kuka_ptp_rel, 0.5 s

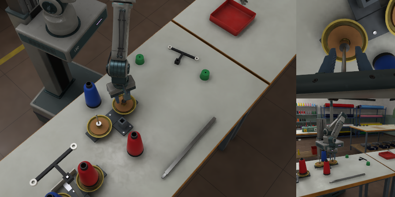R joints -13 50 -48 113 55 44 148, 487 -186 71, 0 0 -100, -60 -80 0, 39. Torso joints 536. Base. Camera 911 -770 1264, -23 46 -86, 89 46 0

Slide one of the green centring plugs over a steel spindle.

PTP_REL {A1 -11.45, A2 -7.78, A3 1.79, A4 8.89, A5 2.83, A6 -11.30, A7 -3.39}
GRIP(46.4)
